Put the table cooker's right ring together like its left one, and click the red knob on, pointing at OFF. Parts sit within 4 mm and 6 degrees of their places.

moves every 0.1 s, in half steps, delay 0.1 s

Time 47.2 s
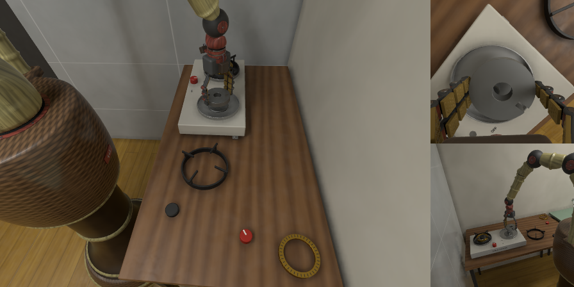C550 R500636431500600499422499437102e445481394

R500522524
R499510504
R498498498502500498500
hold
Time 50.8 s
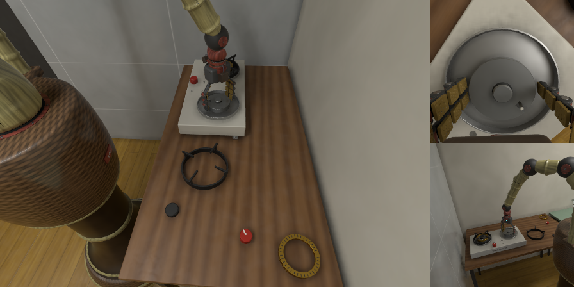C550 R500649436500600500421500439115e449493400

hold
R496480499
R496462497500500500460
R495444491500500500460
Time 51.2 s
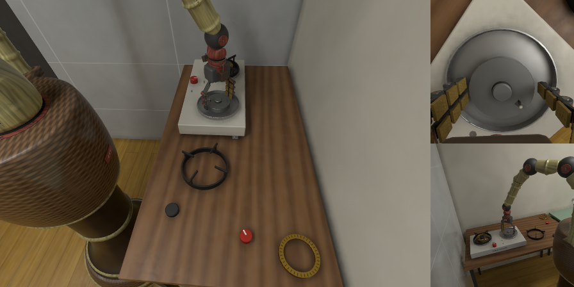C550 R500647436500600500421500439115e448492400

R491438478500500500460
R479444448500498500500
R470460417500492502500
R462476399500486502460
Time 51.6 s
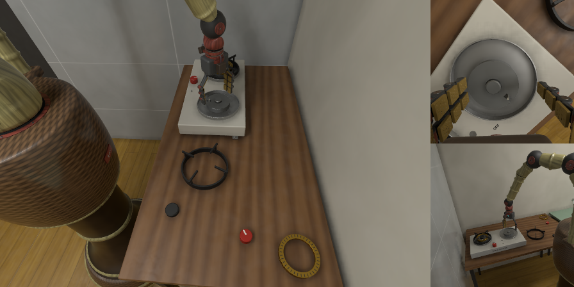C550 R497635428501600501422501438111e444482395

R461488393500482500460
R461496395498478500466
R461500395498478502500
R461502395498478502500
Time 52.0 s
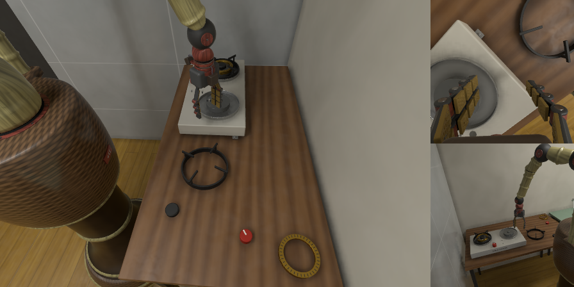C550 R489633406501600501431501427077e442473383

R461504395498478500500
R461508395498478500500
R461510395498478500500
R461512395498478502500
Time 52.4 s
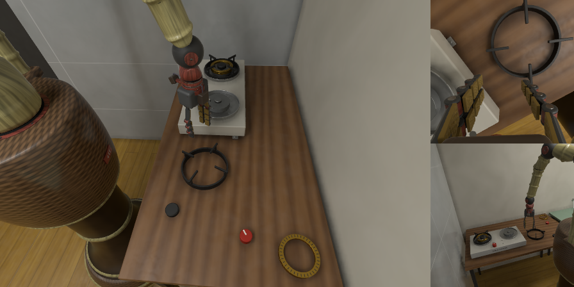C550 R481635383500600501444501417066e441470371

R463514397500476502500
R463518397500476500500
R461518395498478500500
R461520395498478500500
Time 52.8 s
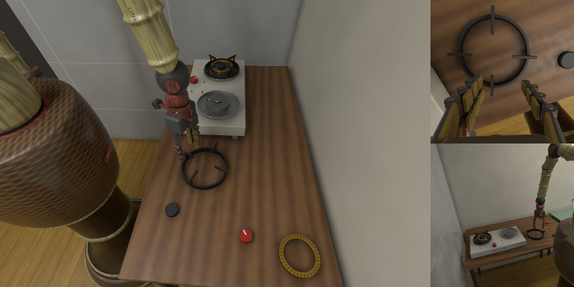C550 R473639361500600501460501408066e441470358

R463522397498478500500
R462526399498478500500
R464530400498480500500
R466536404498484500500
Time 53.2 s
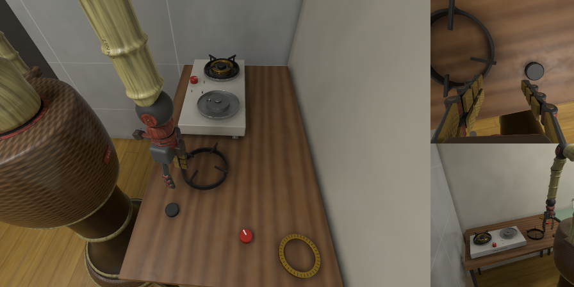C550 R465645339500600501475501403066e442472342

R470540413498490500500
R478540442
R490532472
R497518492
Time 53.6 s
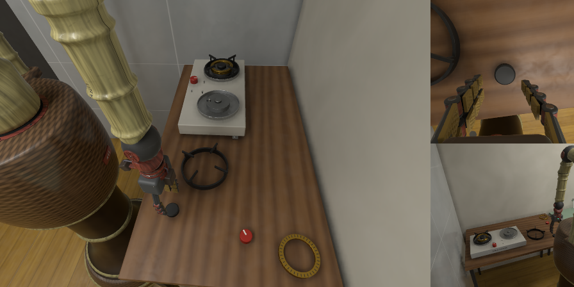C550 R460654324500600500481500402066e445480328

hold
hold
hold
hold
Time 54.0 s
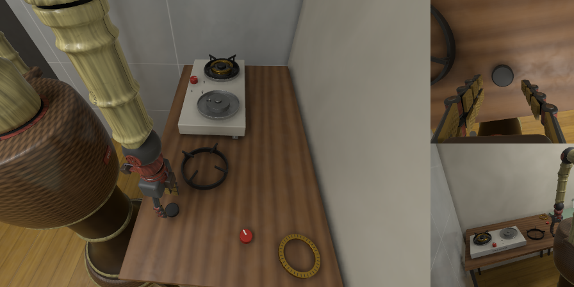C550 R460655323500600500481500402066e445482326

hold
hold
R500496502
hold
hold
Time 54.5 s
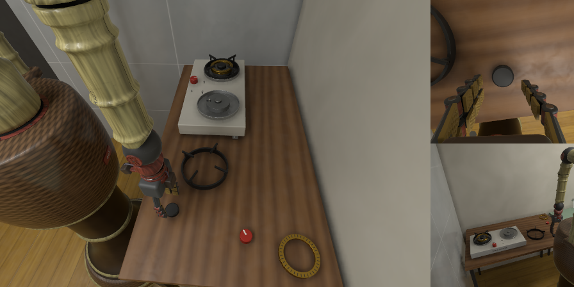C550 R460655323500600500481500402066e445482327

hold
R502512498
R507526495
R505536497
R502540498500498500468
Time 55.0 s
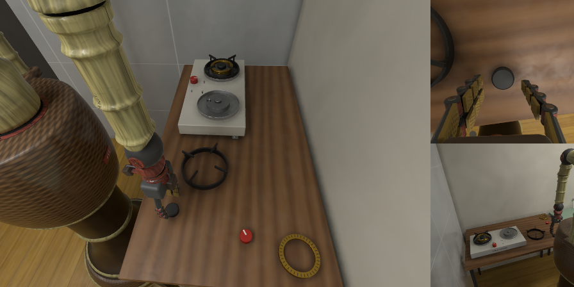C550 R461658323500600500481500402066e447485326

R498534500
R498520500500500498500
Re462518513
R498498502
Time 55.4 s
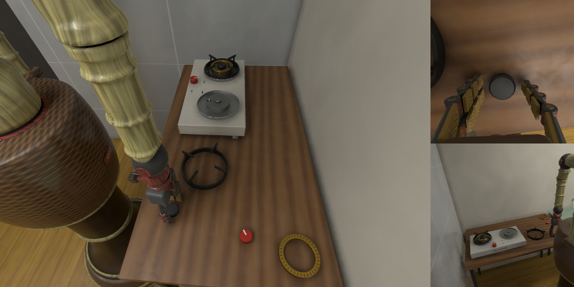C550 R461666322500600500482500402066e450492325

Re458510514
Re458510514
R498498500
Re456510514
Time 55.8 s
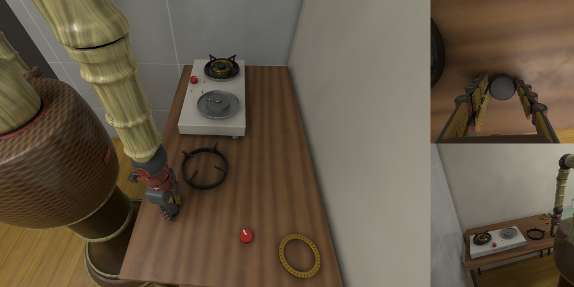C550 R461666323500600500482500402045e450492325

Re456510514
Re455510516
Re455510516
Re456510514
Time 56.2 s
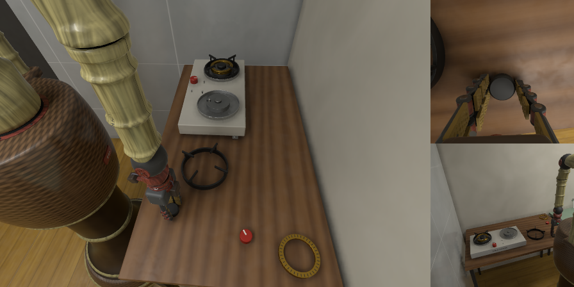C550 R461666322500600500482500402044e450492325

Re456510514
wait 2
R498482502
R499462506
R507436521
R514418542500498500500
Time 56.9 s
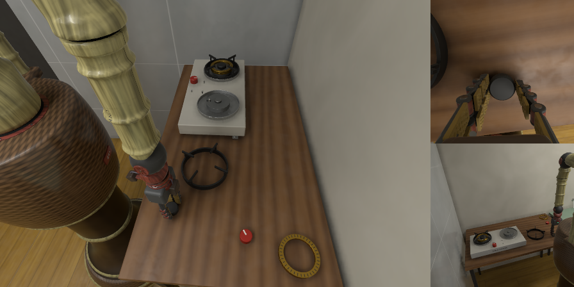C550 R461662323500600500482500402044e449489326

R521418564500496500500
R525428578500494502500
R529440589500494502500
R533448594502492500500
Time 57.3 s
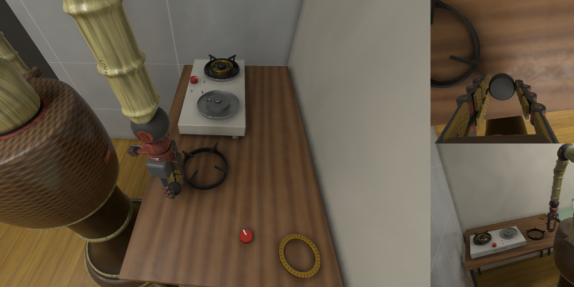C550 R465646335500600499484499401044e444474338

R532456596502492500500
R532460598502492500500
R534464600502492500500
R534468600502492498500
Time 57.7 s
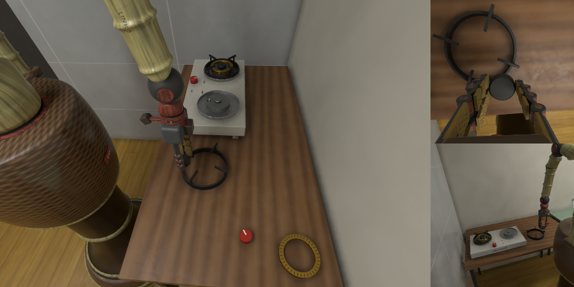C550 R473637356500600499490499401044e441468354

R534472600502492500500
R536474600502492500500
R536478600502492500500
R535480602502492498500
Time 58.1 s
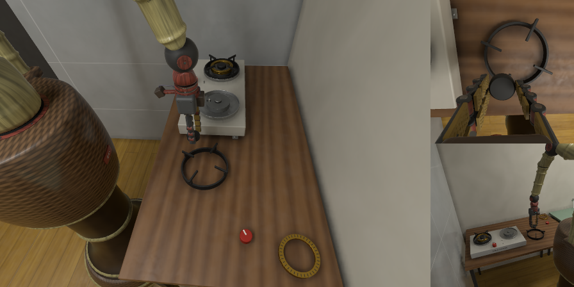C550 R480631378500600499495499400044e439466367

R535484602502494498500
R535486602502494500500
R535490602502492500500
R537494605504492499500
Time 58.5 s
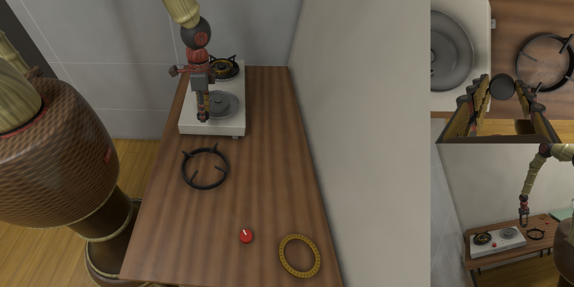C550 R488628400500600499501499400044e439468379

R535500602502492498500
R536506600502492500500
R532518596
R528530583502498498500
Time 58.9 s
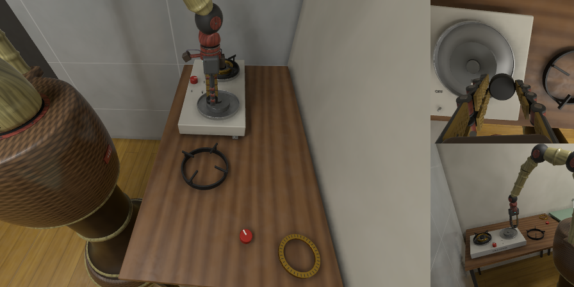C550 R496629423500600499506499400044e442475391

R516534553
R507530523
R502516502
hold
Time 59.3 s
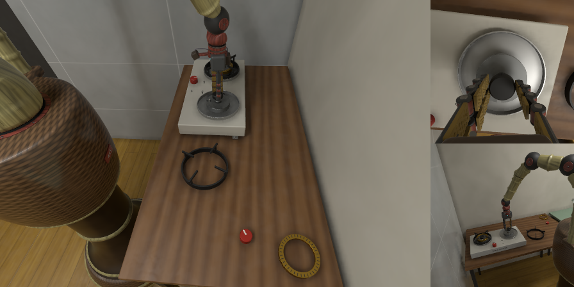C550 R500637436500600499507499400044e445484399

hold
hold
R498498498
hold
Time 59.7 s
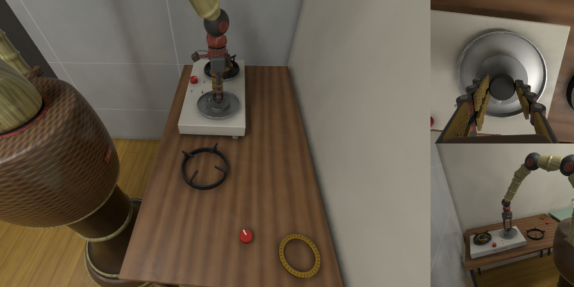C550 R500637436500600500507500400044e445485399

R497496495
hold
R497496495
hold
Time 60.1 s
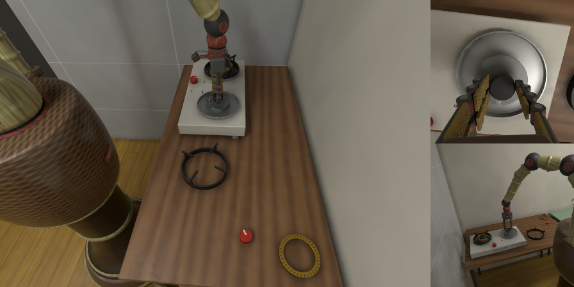C550 R500638435500600500507500400044e445485398

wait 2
R498498498
R498500500
R498504500
R498506498
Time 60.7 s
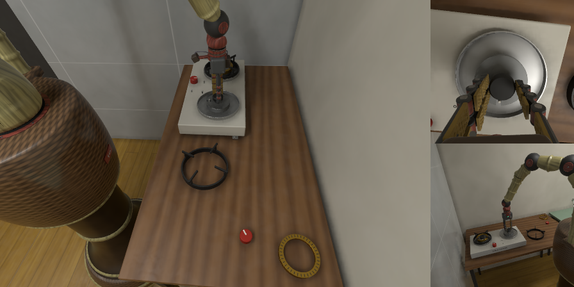C550 R500638435500600500507500400044e446485399

R496506497
R498506498
R498506498
R498506498
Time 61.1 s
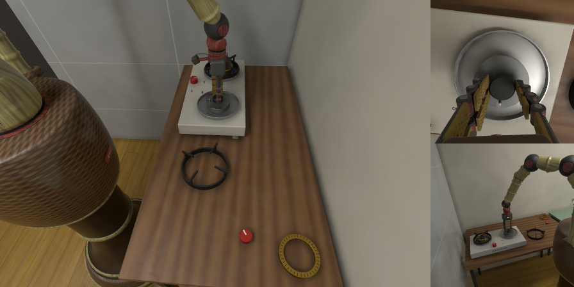C550 R500640436500600500507500400044e446487399

R498502498
hold
hold
R498498498500498500512
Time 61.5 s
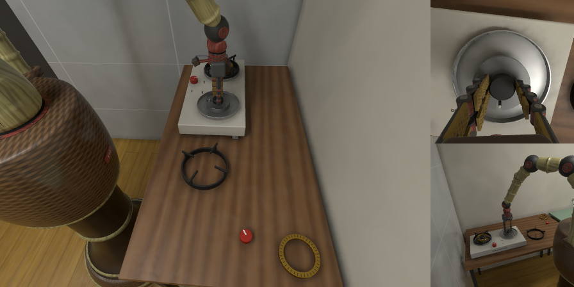C550 R500642436500600500507500400044e447488399

hold
R496498497500500500500
hold
R498496498
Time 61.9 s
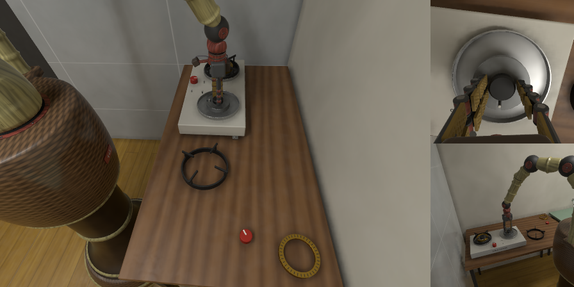C550 R500642435500600500508500400054e447488399

hold
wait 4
R498494498
hold
hold
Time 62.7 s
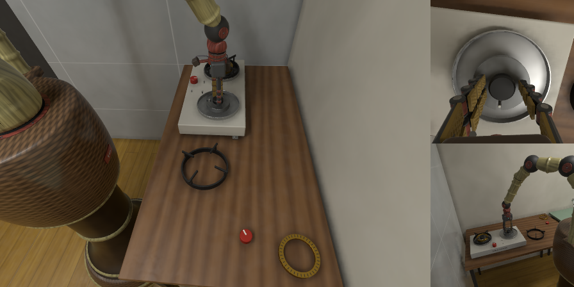C550 R500642435500600500508500400056e447488399

R496496497
hold
R498494498500500500540
R499480496500500500540
R501464490500500500540
R511448465500500500540
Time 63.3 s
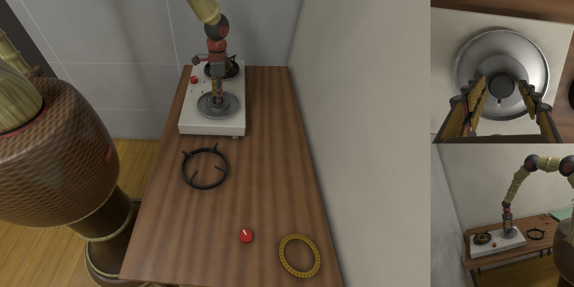C550 R500640435500600500508500400056e446487399

R519442438500500500540
R529450415500500500540
R534466404500500500540
R537482400500500500540
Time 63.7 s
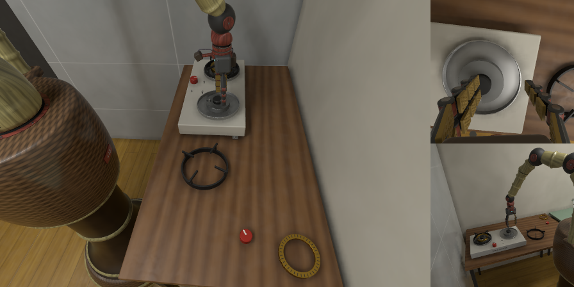C550 R505629421500600500508500400081e446478390

R537490400500500500540
R535496398498500500538
R537498398
R537500398
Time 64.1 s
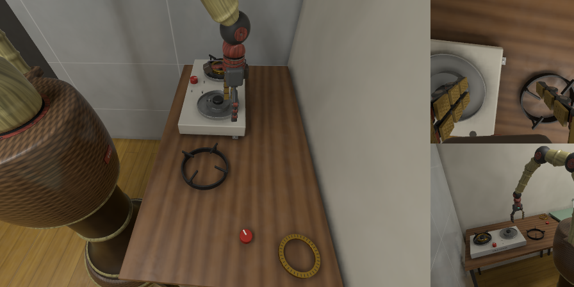C550 R514628400500600500508500400116e450476378

R537504398
R537506398
R535510398
R537510398
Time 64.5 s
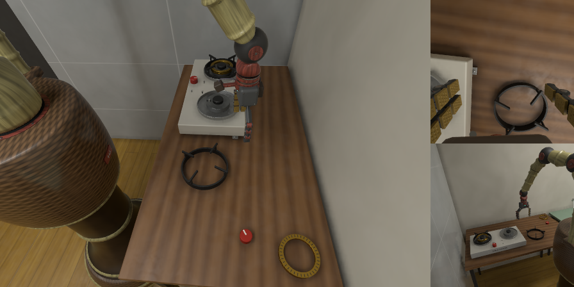C550 R522630378500600500508500400132e455478366

R535512398
R535514398
R535516400
R537516400
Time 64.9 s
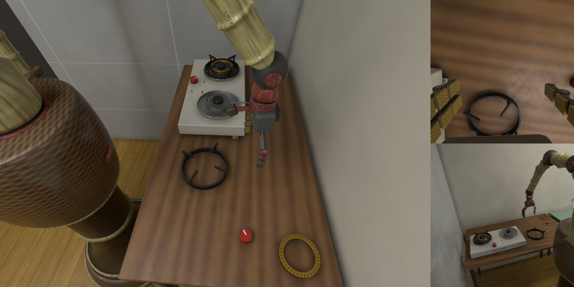C550 R531633356500600500508500400132e460483353

R537518400500500500500
R535520400
R537520400
R535522402
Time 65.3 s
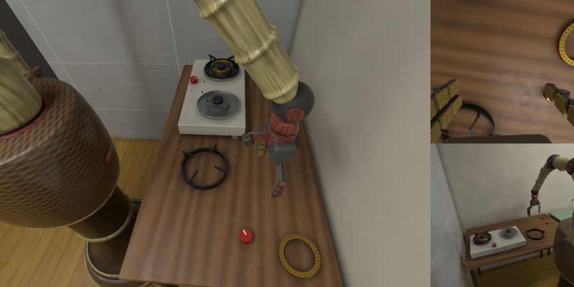C550 R539638334499600501508501400132e465491341

R534524404
R534524404
R536526404
R536530404
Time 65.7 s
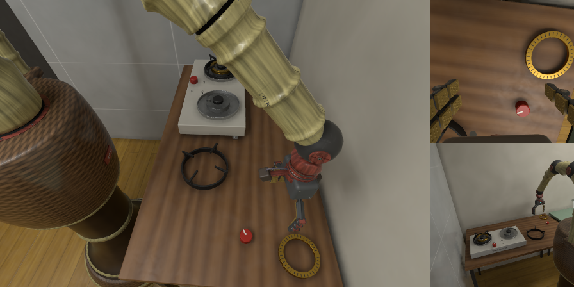C550 R547644313499600501508501400132e469502329

R534534406
R531538412
R527540423
R519536450
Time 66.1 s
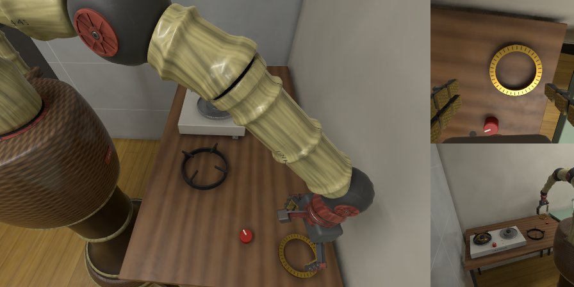C550 R555652293499600501508501400132e472518318

R509528477
R503514496
hold
hold
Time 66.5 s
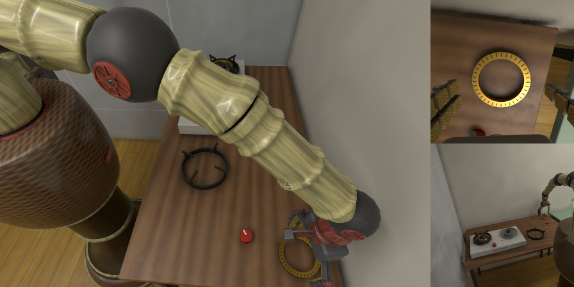C550 R557658288500600501508501400132e473529314

hold
hold
hold
R497496504
R495496505
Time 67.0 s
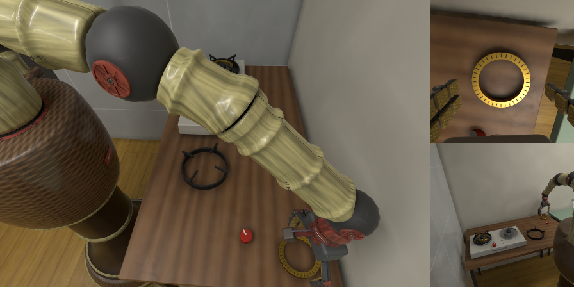C550 R557658288500600500508500400132e473529314

R495496505
hold
hold
R498508502
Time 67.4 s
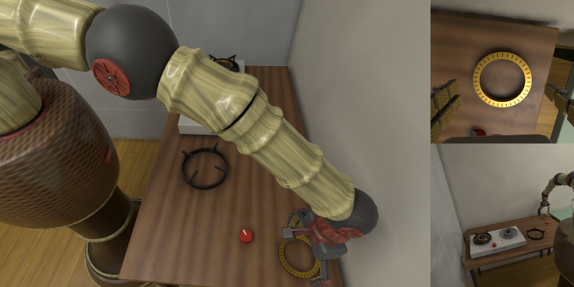C550 R557658288500600500508500400132e473529314

R497522504
R497536504
R500538502500500498470
R498530502
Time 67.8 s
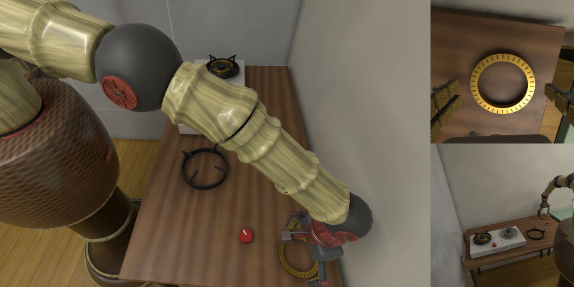C550 R557665288500600500508500400132e474534314

R496516501e497548504
R498502502498500500500
hold
R498494502
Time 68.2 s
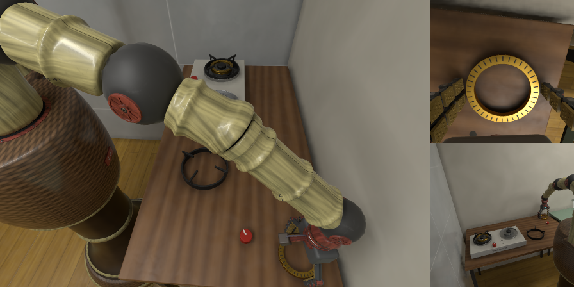C550 R557669288500600500508500400118e473540314

hold
hold
hold
R495482505
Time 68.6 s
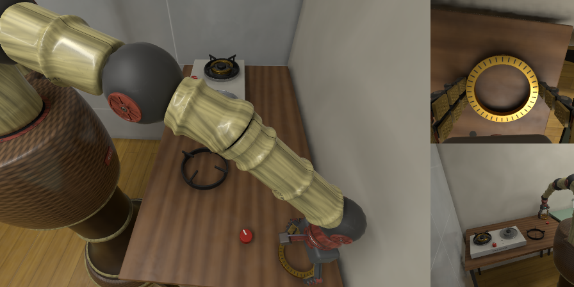C550 R557668288500600500508500400113e473540314

R492466511
R485446536
R474434565500498500500
R465436584500496502500
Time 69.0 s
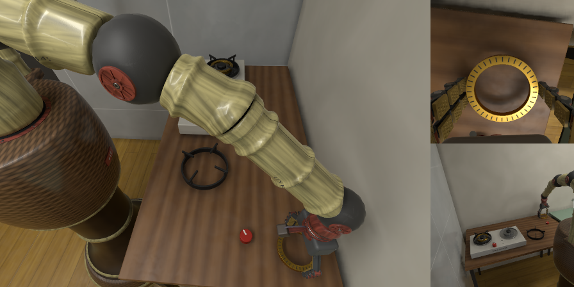C550 R555662293500600500508500400113e473532316

R462446593500492502500
R462458595502490502500
R464462596501490504500
R461464597501488504500
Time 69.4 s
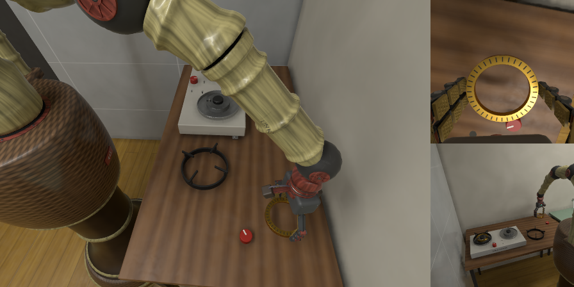C550 R548652313500600500514500401113e470513326

R461466599499488504500
R459466599499488504500
R461468599500488502500
R461470599502488502500
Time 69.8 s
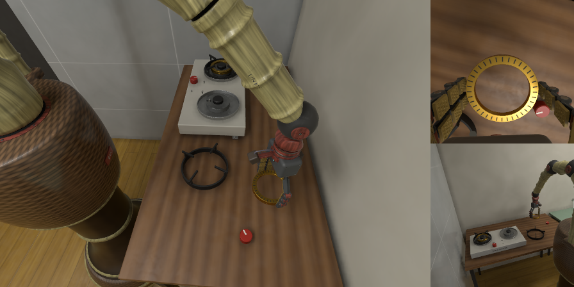C550 R540645334498600499523499403113e467501339

R461472599501488504500
R461474599501488504500
R459476599499488504500
R461476597500488502500
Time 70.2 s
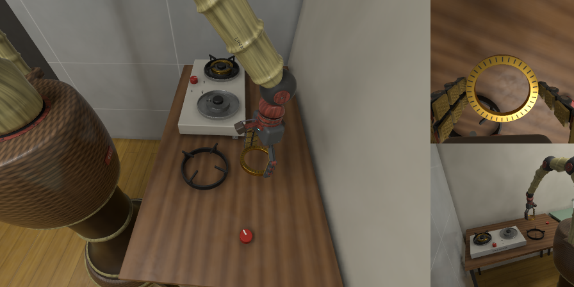C550 R533641353496600498530500405113e463493351

R461478597502488502500
R459480597502490502500
R459482597499490504500
R461482599499488504500
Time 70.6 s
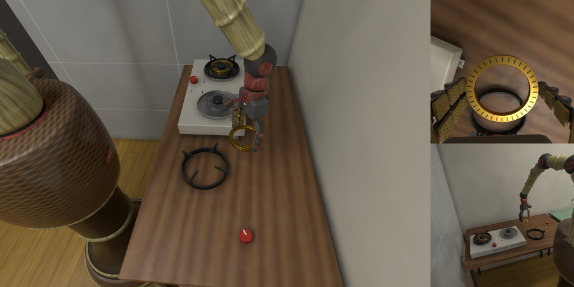C550 R523637378495600497539499408113e459488364

R461482599502488502500
R461484597502488502500
R459486597502488502500
R461488597500488502500
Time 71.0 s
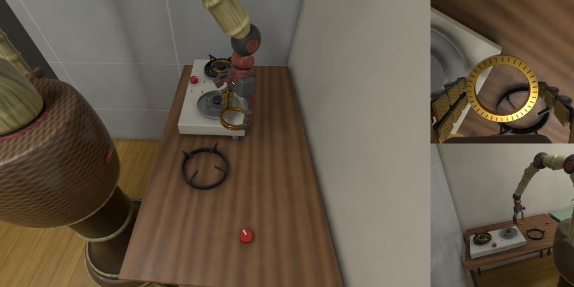C550 R515635400493600496548500412113e454485377

R461490597500488502500
R461494599500490502500
R461500597502492502500
R462512591502494502500
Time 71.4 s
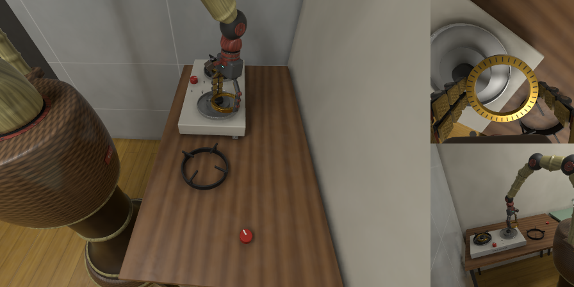C550 R507634422493600494554499416113e450486389

R466520582
R478526553502498500500
R491524523
R498514502
